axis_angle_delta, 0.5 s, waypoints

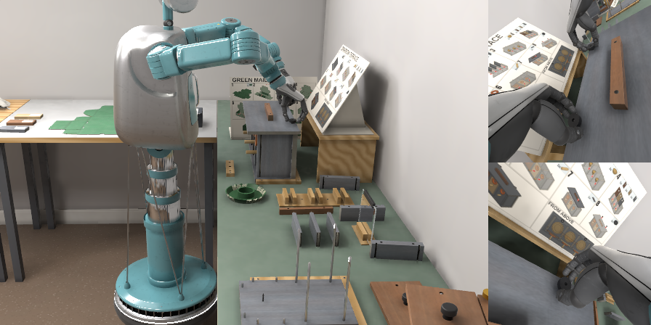R 515 -124 227, 0 -1 -100, 97 -25 0, 28, tips 15 25 124, 24 68 125, 7 68 125. L 512 122 227, 0 1 -100, -71 70 1, 28, tips 15 -25 124, 24 -68 125, 6 -68 125. Base. Camera 238 -2033 788, 5 93 -36, 100 -4 2

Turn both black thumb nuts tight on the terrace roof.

right position: -0.1 -0.1 -0.1; rotation: 0.00 0.02 1.00 45.8; gripper: 2.8; thumb: 0.0 0.0 0.0; index: 0.0 0.0 0.0; middle: 0.0 0.0 0.0
left position: 0.1 0.0 0.0; rotation: -0.01 -0.01 1.00 46.1; gripper: 2.8; thumb: 0.0 0.0 0.0; index: 0.0 0.0 0.0
base: 0.0 0.0 0.0
